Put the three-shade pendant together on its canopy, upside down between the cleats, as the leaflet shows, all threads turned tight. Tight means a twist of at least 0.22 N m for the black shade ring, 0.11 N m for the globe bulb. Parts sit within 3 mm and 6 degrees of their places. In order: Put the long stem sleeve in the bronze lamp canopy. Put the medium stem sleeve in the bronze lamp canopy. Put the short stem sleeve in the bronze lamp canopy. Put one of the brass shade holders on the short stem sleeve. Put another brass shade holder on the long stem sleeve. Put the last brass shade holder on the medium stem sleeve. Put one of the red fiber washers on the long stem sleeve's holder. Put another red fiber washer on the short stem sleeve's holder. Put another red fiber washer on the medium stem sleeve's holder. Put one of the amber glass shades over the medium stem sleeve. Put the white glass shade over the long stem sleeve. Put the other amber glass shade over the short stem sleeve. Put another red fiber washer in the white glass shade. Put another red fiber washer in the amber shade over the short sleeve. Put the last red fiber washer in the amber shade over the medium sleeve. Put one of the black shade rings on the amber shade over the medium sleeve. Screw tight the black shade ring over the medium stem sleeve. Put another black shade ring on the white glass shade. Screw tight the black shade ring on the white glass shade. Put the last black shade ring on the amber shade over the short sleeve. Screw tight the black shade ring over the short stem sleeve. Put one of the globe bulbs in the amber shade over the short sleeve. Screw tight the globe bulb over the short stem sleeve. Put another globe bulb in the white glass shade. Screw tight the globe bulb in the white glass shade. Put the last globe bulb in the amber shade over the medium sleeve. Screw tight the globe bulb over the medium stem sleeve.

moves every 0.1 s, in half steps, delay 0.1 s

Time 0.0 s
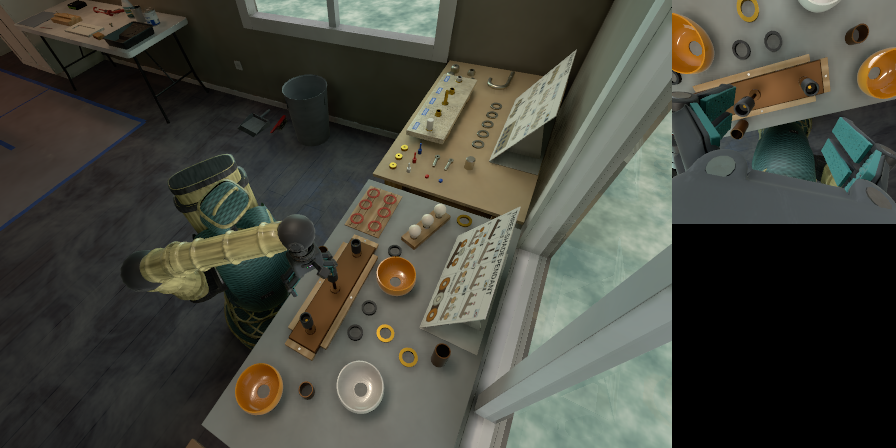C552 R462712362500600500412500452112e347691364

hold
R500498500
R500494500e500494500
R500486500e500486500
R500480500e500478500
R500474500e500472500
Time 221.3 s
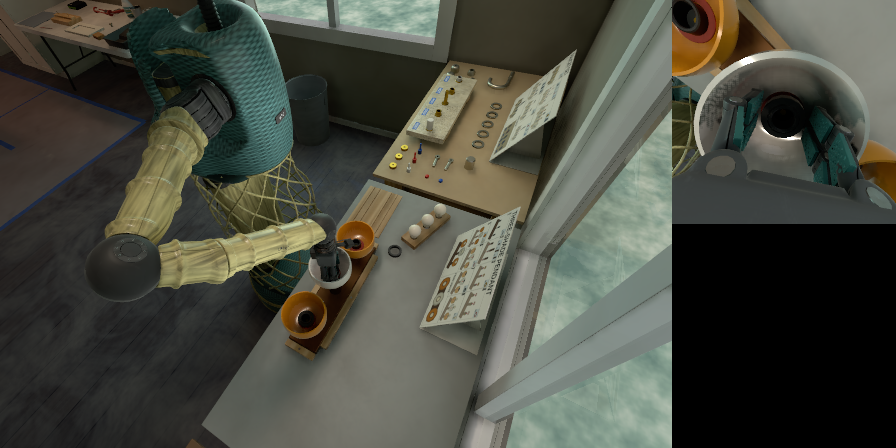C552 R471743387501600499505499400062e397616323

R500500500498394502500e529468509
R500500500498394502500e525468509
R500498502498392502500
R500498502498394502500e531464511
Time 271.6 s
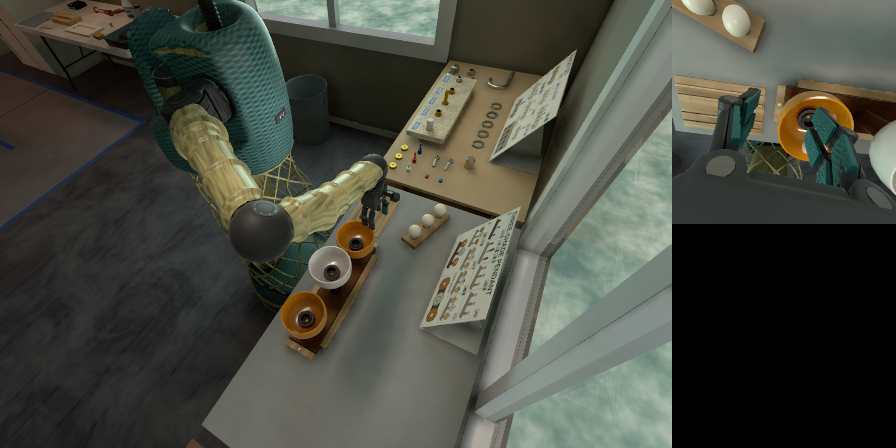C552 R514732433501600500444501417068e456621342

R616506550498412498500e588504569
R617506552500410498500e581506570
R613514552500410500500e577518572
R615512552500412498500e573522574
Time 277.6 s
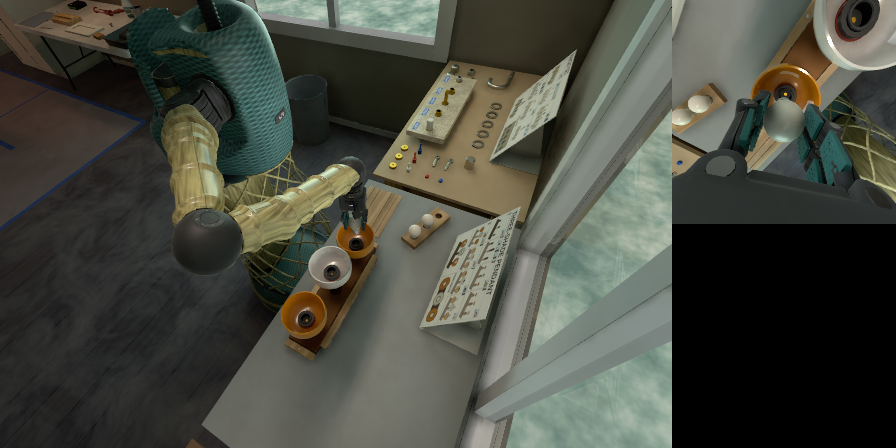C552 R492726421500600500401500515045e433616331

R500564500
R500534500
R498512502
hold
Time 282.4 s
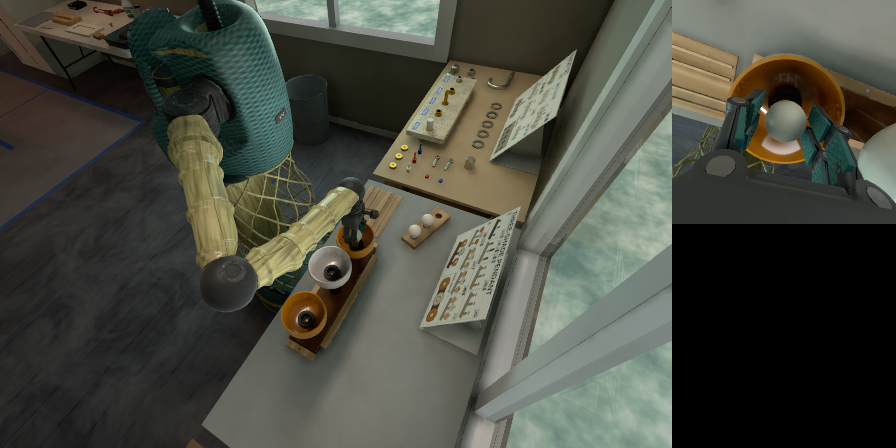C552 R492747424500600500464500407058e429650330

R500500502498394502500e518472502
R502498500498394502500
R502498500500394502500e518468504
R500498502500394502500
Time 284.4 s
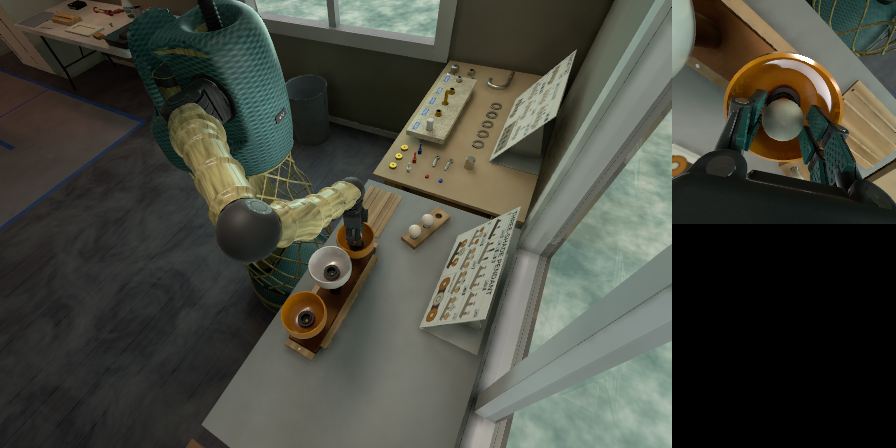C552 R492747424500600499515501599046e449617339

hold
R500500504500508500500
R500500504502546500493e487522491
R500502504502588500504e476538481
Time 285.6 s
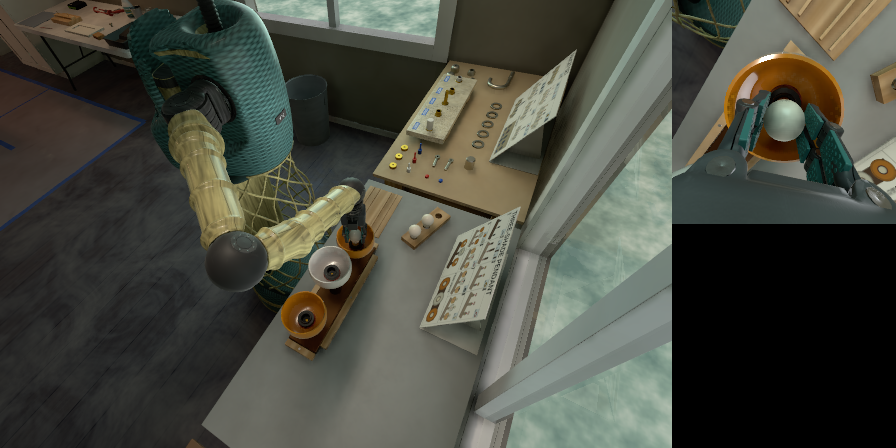C552 R492747424499600499598500480045e439633333

R504500504500608498500e479538492
R504500504500606496500
R504500504500606496500e480534494
R504500504502608498500e478540496
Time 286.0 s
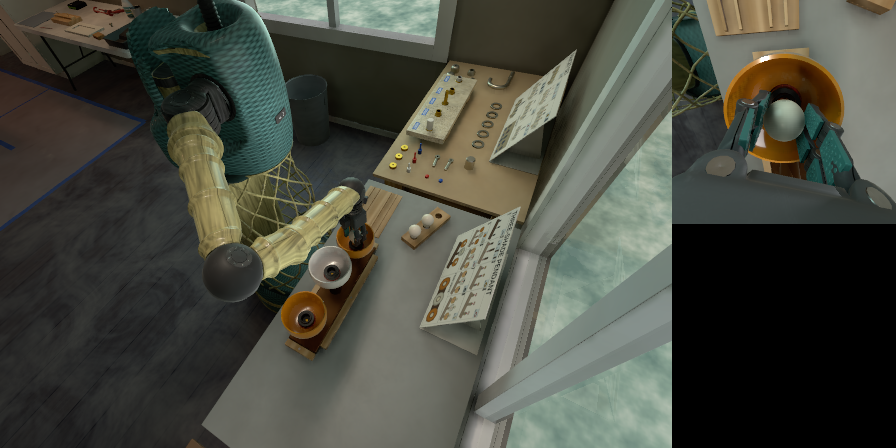C552 R492748424500600499556500417045e435641331

R504500502502608498500
R504500502500608498500e482532496
R504500502500608498500
R504500502502606498500e480534498
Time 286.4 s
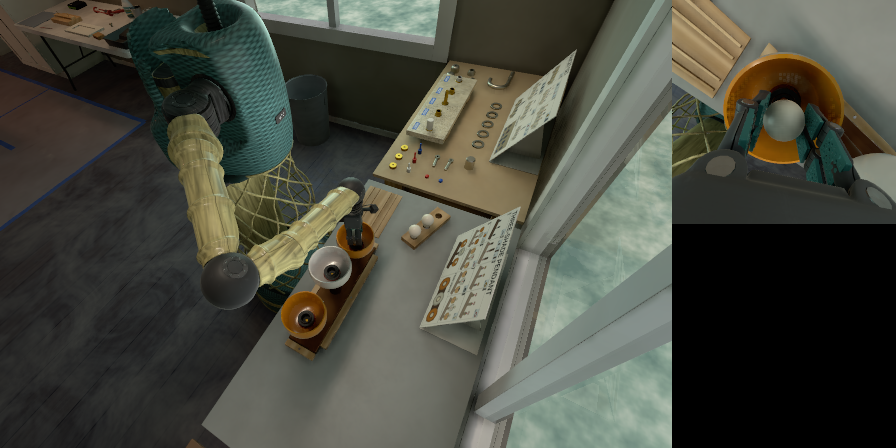C552 R492748424500600499480499402045e431648330

R504500502502606498500
R502500502502606498500e476536498
R502500502502608496500
R502500502500608496500e480534500
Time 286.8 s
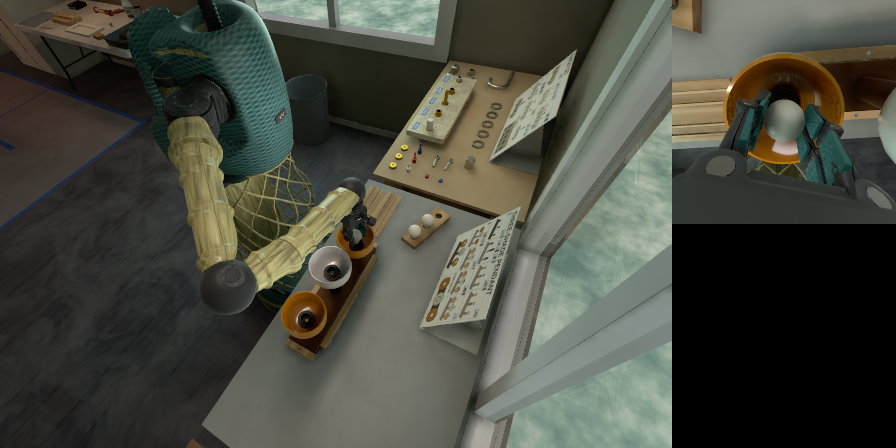C552 R492748424499600499417499444045e428654330

R502500502500606496500
R502500502502606496500e478530500
R502500502502600496500
R502500502500562496500e486522501
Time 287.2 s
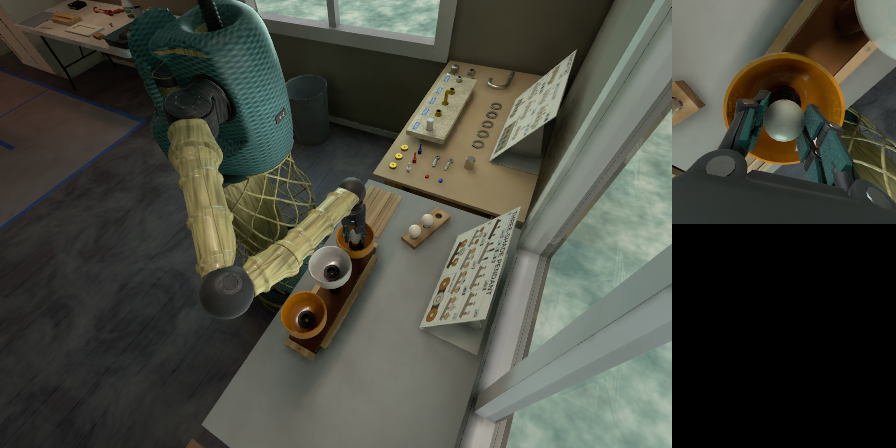C552 R492748424499600499402499519045e424661330

R502500502500522498500
hold
hold
R500500502500500500500
hold
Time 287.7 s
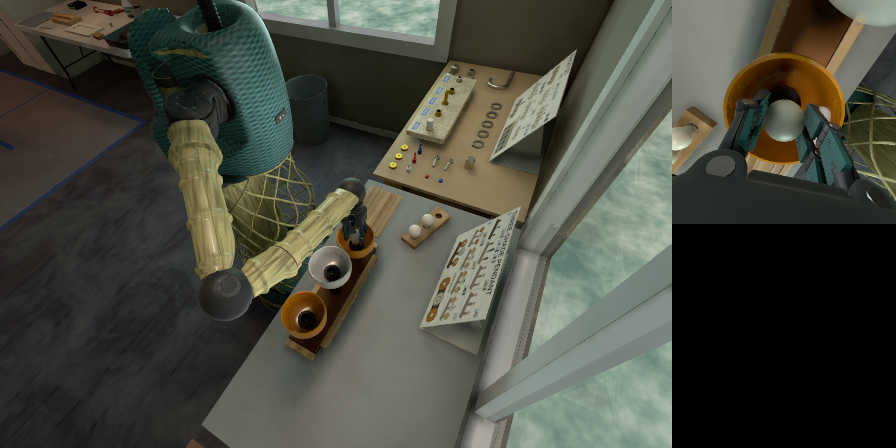C552 R492748424499600500407499537045e423663331

hold
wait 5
R500500502500500500513
hold
hold
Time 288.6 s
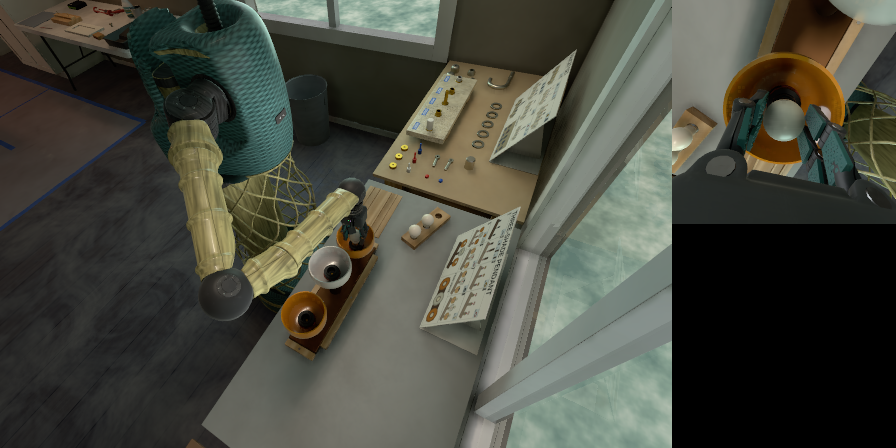C552 R492748424499600500407499537057e423663331

hold
hold
R500500500500472498500
R502500500500430496500e504480496
R502498500498404498500
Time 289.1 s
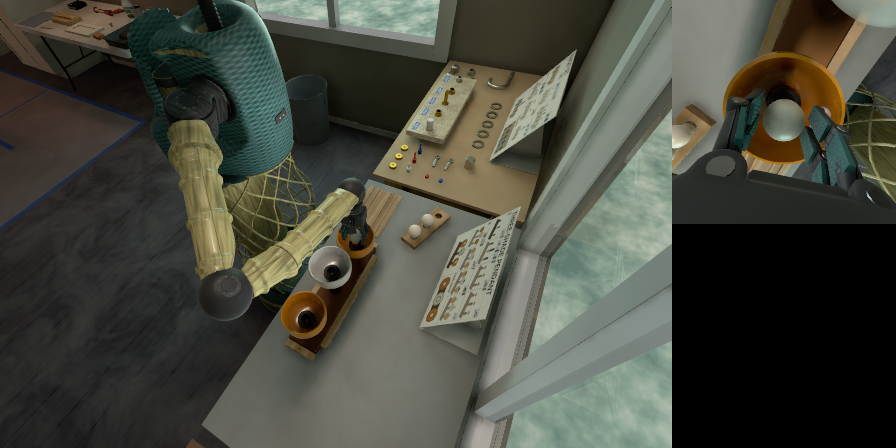C552 R492748424500600500405500530058e423663330

R500500500498396500500e512472497
R500498500498396500500
R500500500498396500500e514472499
R500498502498394502500e516474500
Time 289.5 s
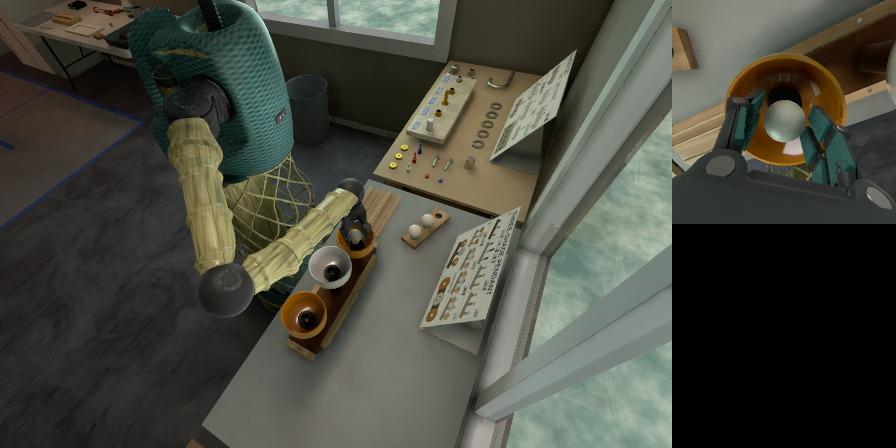C552 R492748424501600500409501458058e426656330

R500500502498396502500
R502500502498396500500e516468500
R500500500498396500500
R500498500498394502500e516470502
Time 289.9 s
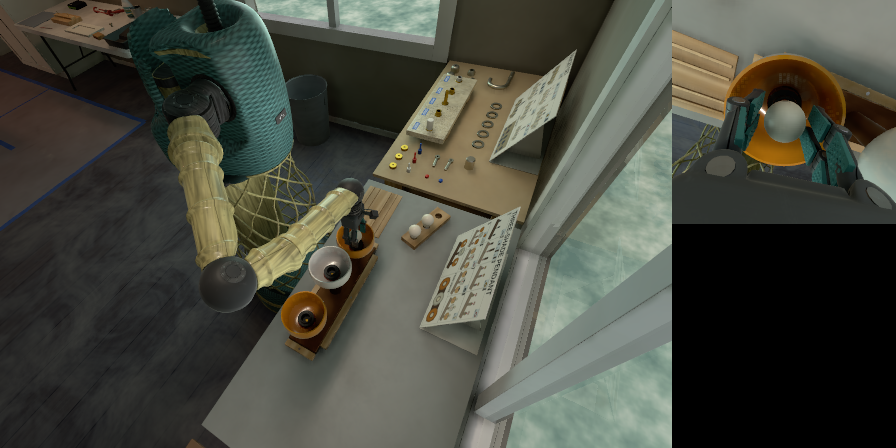C552 R492748424502600500466500406058e429650330

R500498500498396502500
R500500500498396502500e518466502
R500498500498396500500e518470506
R500498502498394500500
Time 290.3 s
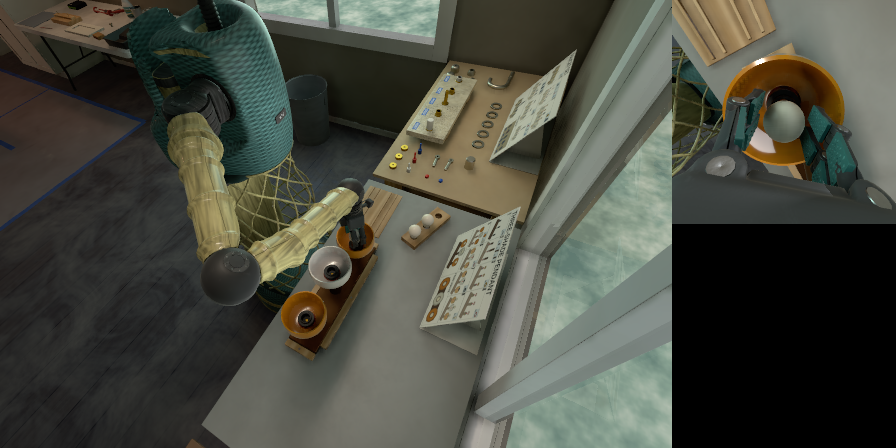C552 R492748424501600500542499409058e433643331

R500498502498394502500e521466506
R502500500498392502500
R502500500498392500500e521464508
R500498500498390500500
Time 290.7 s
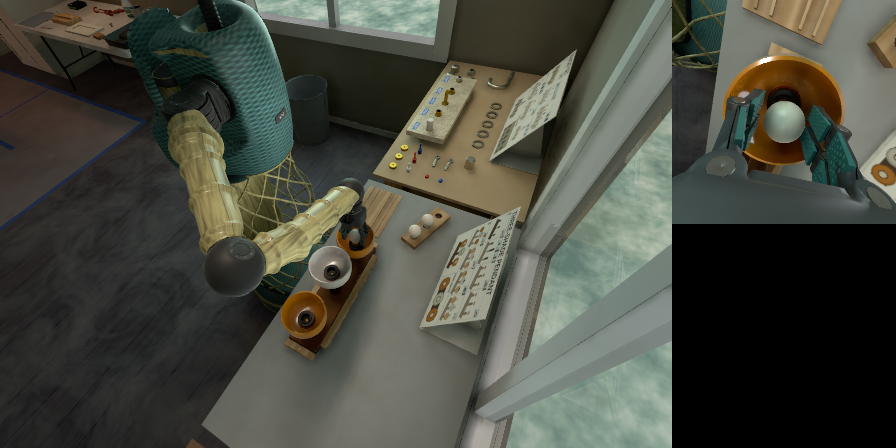C552 R492748424501600500594499466058e438636332

R498500502498390502500e523464510
R500498502498390502500
R500500500498390500500e521464512
R502498500498392500500e523464514
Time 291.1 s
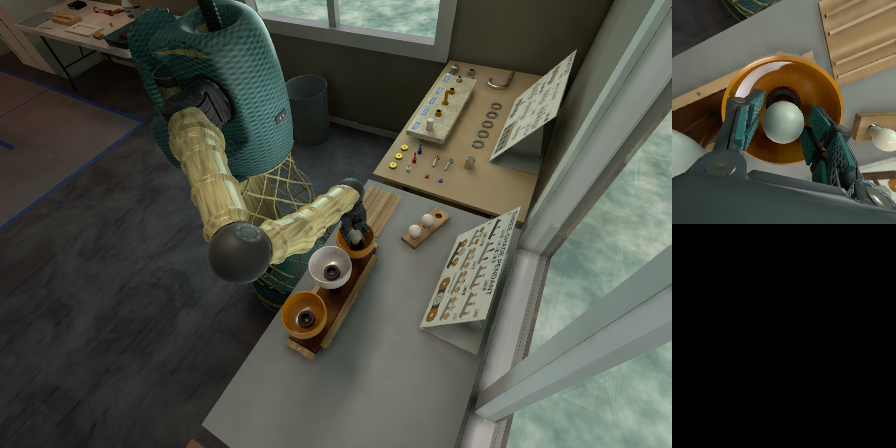C552 R492748424501600500589499546058e443627335

R500500502498392502500
R500498502498408502500e526460517
R500498502500428500500
R500500500500458500500
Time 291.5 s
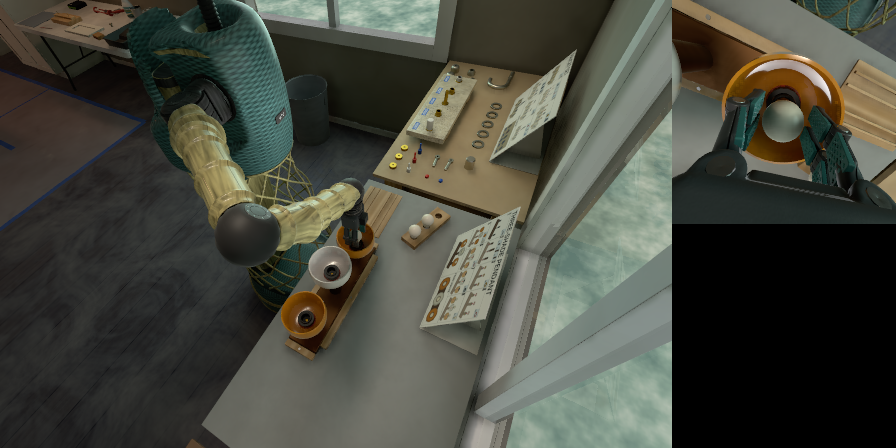C552 R492748424501600500532500595058e448619338

R500500500500484500483
hold
hold
hold
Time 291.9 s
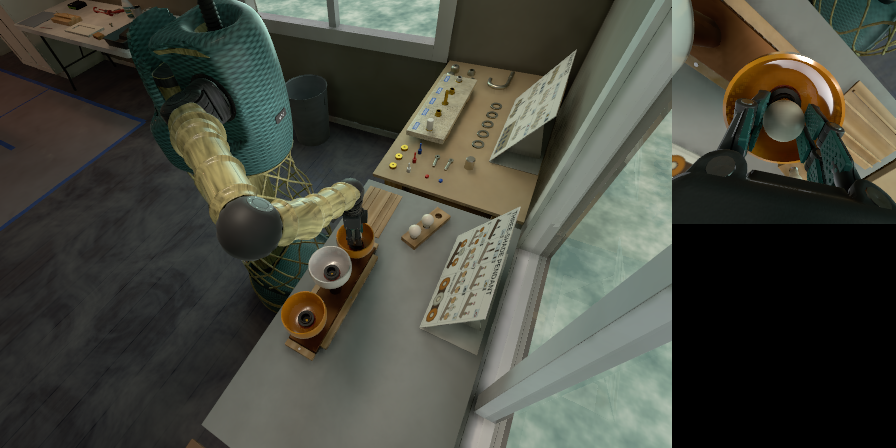C552 R492748424501600500514500599045e450616339

R500500502500504500500
R500500502500538500494e487524491
R500500502502582500500
R500500502502606500500e474542481
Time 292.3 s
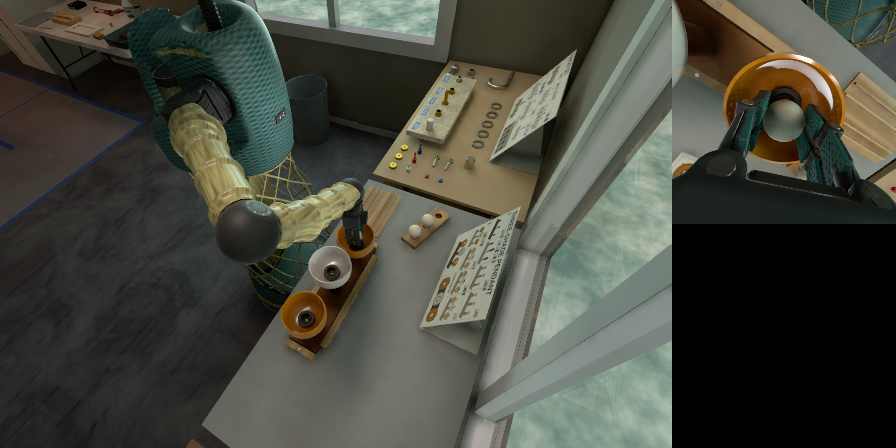C552 R492748424501600500532500595045e448618338

R500500502502612500500e472546481
R502500502502610498500e470544481
R502500502502610498500e472542483
R502500502504610498500e471544485
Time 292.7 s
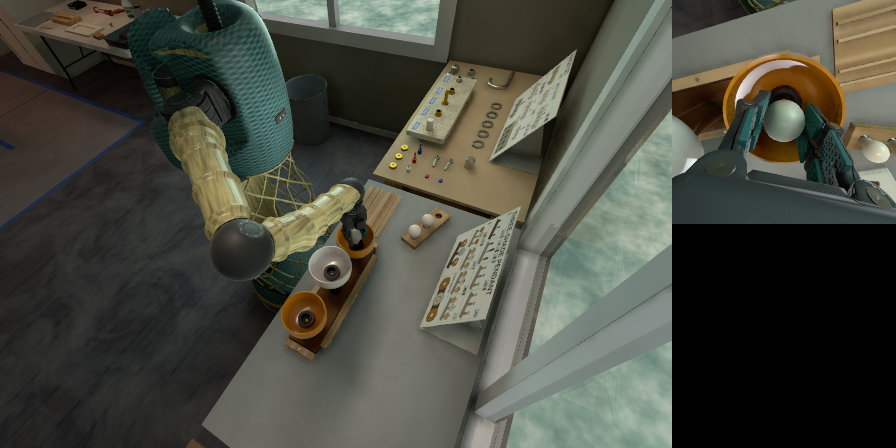C552 R492748424500600499591500541045e443627335

R502500502504608496500e467540485
R502500502502606496500e469544487
R502500502502606498500
R502500502502606498500e477534492
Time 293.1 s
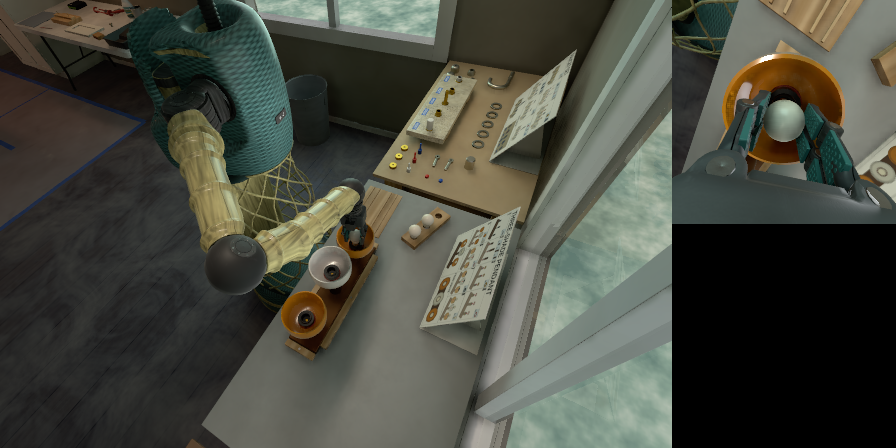C552 R492748424500600500593500463045e438635332

R502500502500606498500e477538492
R502500502500604498500
R502500502502606498500e477536494
R502500502502606498500
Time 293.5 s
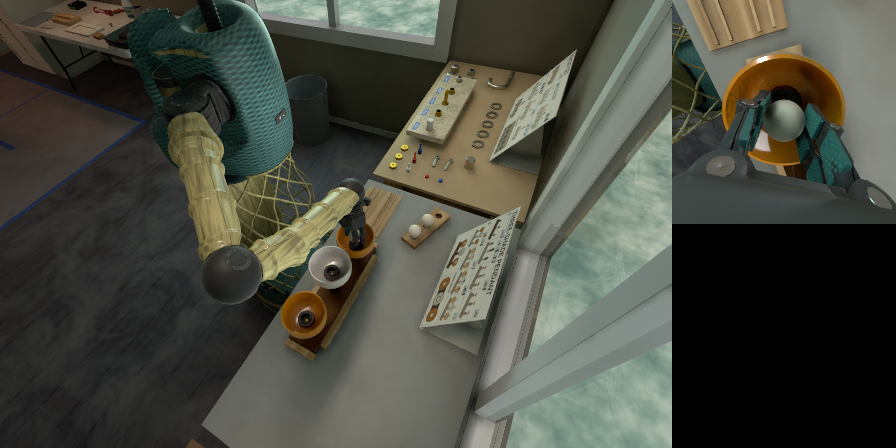C552 R492748424500600500540500408045e434643331

R502500502502604498500e476538496
R502500502502604498500
R502500502502606498500e480534498
R502500502502606498500
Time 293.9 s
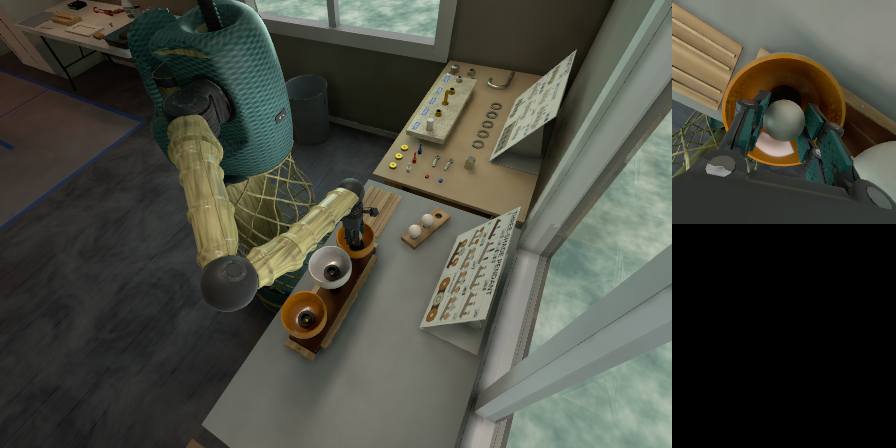C552 R492748424501600499463499407045e430650330

R502500502504606498500e480532500
R502500502504606498500
R502500500504606496500e474534499
R502500500502604496500
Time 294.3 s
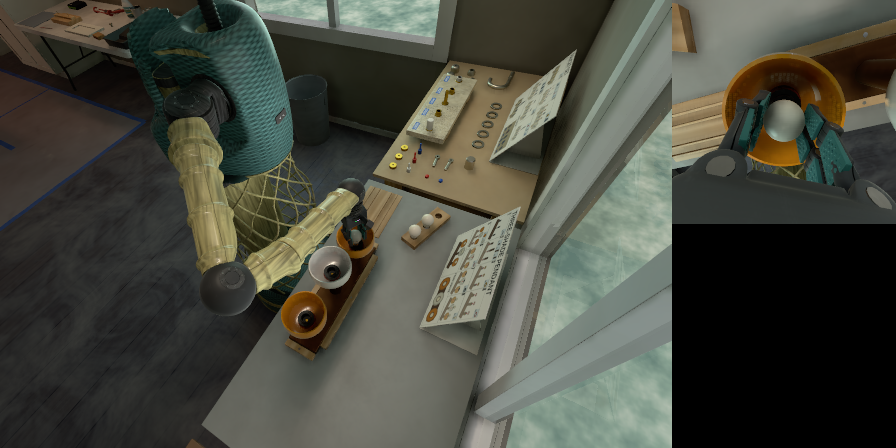C552 R492749424500600499408499461045e427656330

R502500500502604496500e478534502
R502500500502600496500
R502500500502566496500
R500500500500526496500
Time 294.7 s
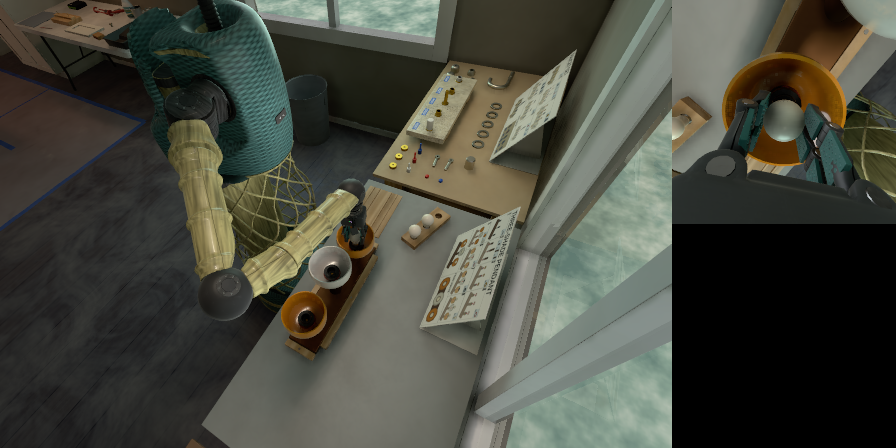C552 R492749424500600500405500533045e423663330

hold
hold
R502500500498498498513
hold
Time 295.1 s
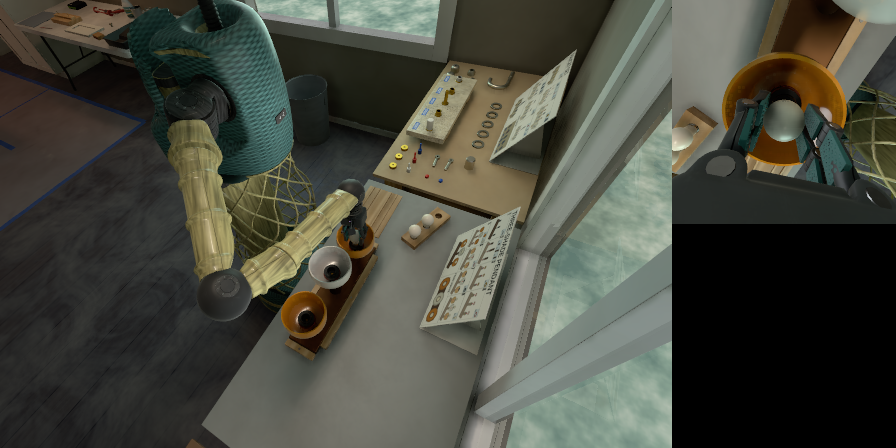C552 R492749424500600500407500538045e422663330

R500500502
hold
R498500500500496500500e494506499
R500500500500460500500e502496500
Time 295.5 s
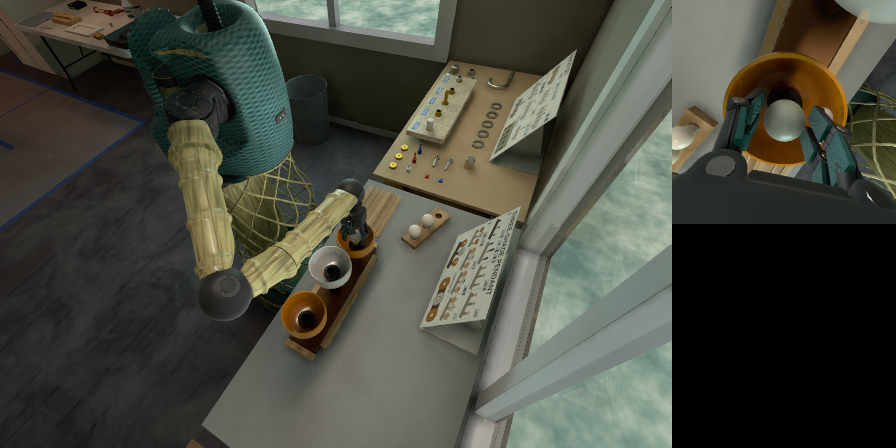C552 R492749424501600500407501537058e422663330

R500500500498418500500
R502498502498396500500e520468500
R502498502498392502500e518472500
R500500500498392502500
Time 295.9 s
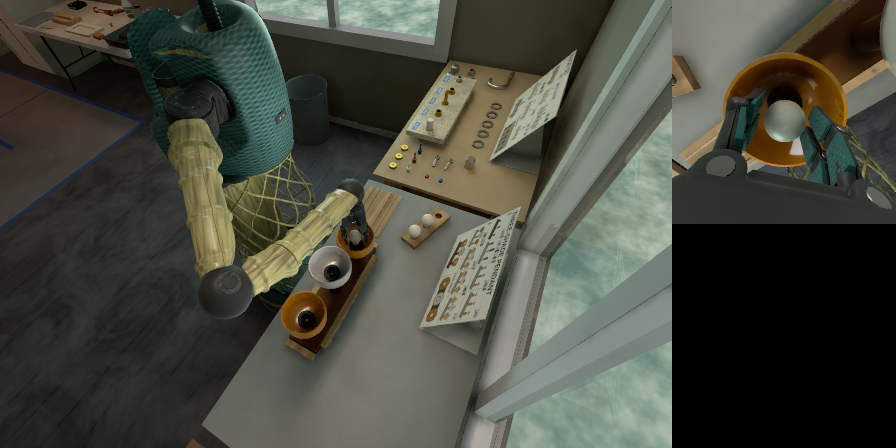C552 R492749424501600500402501478058e424660330

R498500500498392502500e518468500
R500498502498392500500
R500498502498392500500e516472502
R500498502498392502500
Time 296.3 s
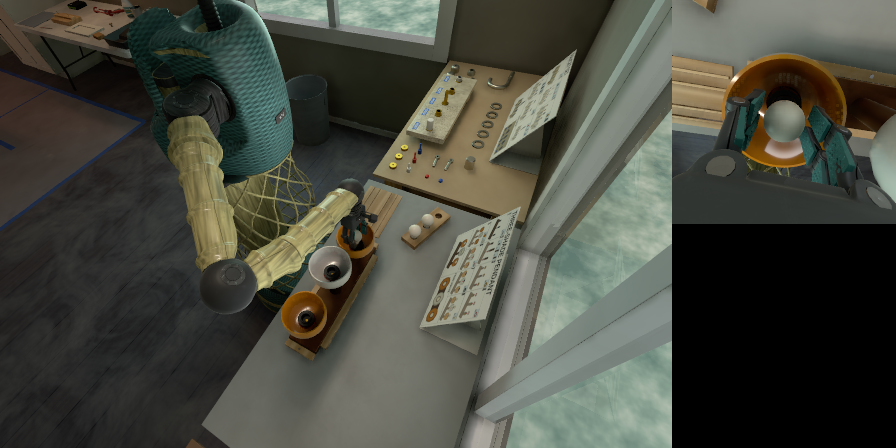C552 R492749424501600499448500414058e428653330

R500500500498394502500e518470502
R502500500498394502500
R500500500498392502500e518466502
R502498500498392502500e518470504
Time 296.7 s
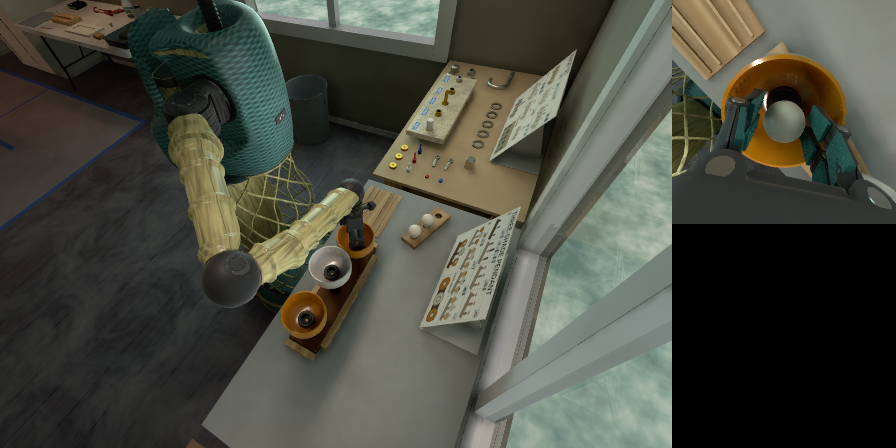C552 R492749424501600499525499403058e432646331

R500498502498392502500
R500498502500394502500e521462506
R500500500500392502500e520462506
R500500500498392500500e519468508
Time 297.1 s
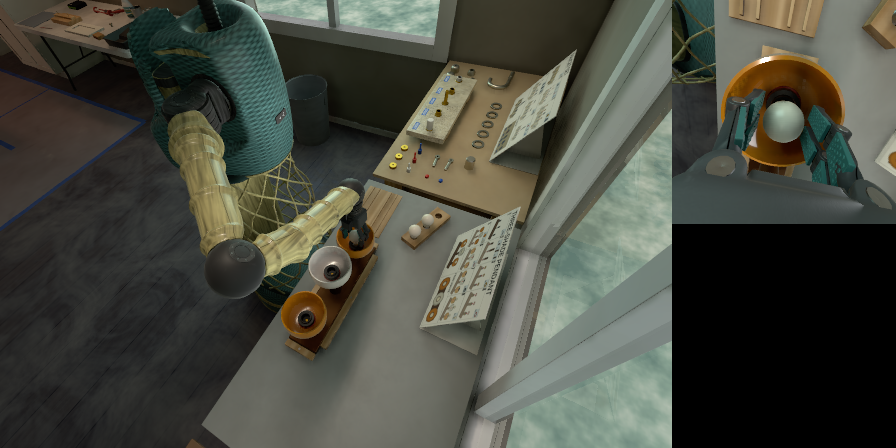C552 R492749424500600500587499451058e436638332

R500498502498394500500
R500498500498394502500e523462510
R502500500498392502500
R500500502498392502500e525462513
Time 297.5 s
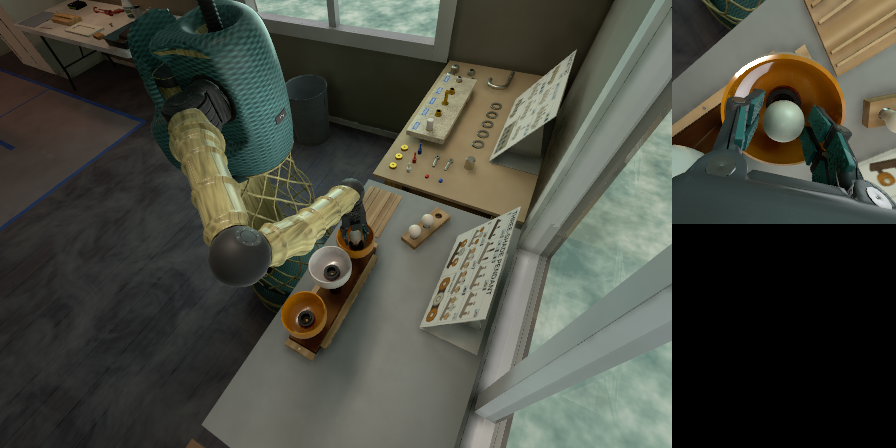C552 R492749424501600499596499529058e441631334

R500498502498392502500
R500498502500394502500e526458517
R500498500500408500500
R500500500498432500500e517474512
